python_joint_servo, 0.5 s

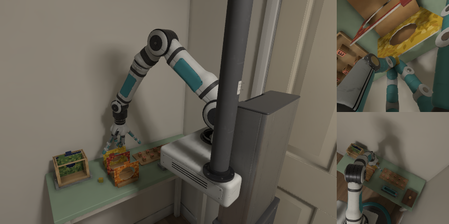R joints -14 42 103 -8 27 30, 611 126 135, 15 -3 -99, 98 -16 15, 0, tips 0 -6 145, 102 -33 138, 5 6 148, -6 7 147, -105 -34 136. Torso joints 793. Camera -306 628 711, 68 -65 -34, -68 -73 2
arm.servo_j([-0.250, 0.737, 1.800, -0.138, 0.466, 0.528])
arm.gripper.move(0.000)
arm.move_thumb(0.000, -0.006, 0.145)
arm.move_index(0.102, -0.033, 0.138)
arm.move_middle(0.005, 0.006, 0.148)
arm.move_ring(-0.006, 0.007, 0.147)
arm.move_little(-0.105, -0.034, 0.136)
torso.move(0.793)

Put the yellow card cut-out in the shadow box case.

arm.servo_j([-0.254, 0.610, 1.815, -0.115, 0.578, 0.504])
arm.gripper.move(0.004)
arm.move_thumb(0.000, 0.008, 0.136)
arm.move_index(0.101, -0.033, 0.140)
arm.move_middle(-0.007, -0.011, 0.137)
arm.move_ring(0.005, -0.007, 0.136)
arm.move_little(-0.100, -0.032, 0.140)
